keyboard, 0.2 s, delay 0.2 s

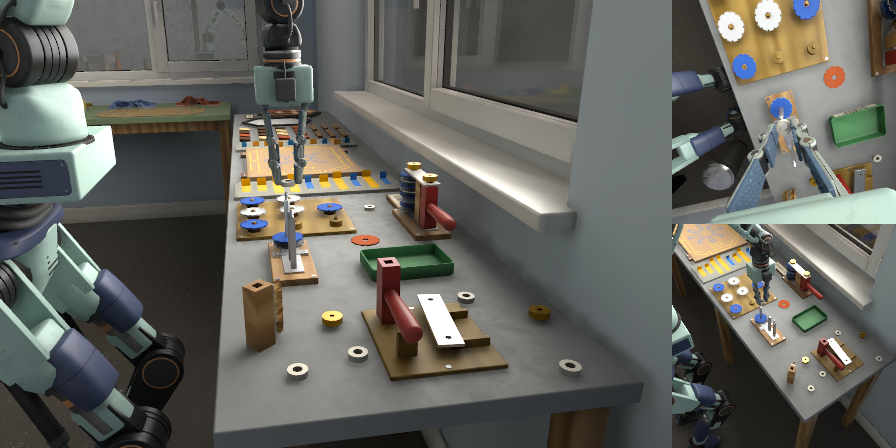R -89 231 961, 1 100 -1, 99 -1 17, 23. Base. Camera 384, 0 33 95, 100 1 0

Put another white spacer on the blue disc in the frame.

> x5
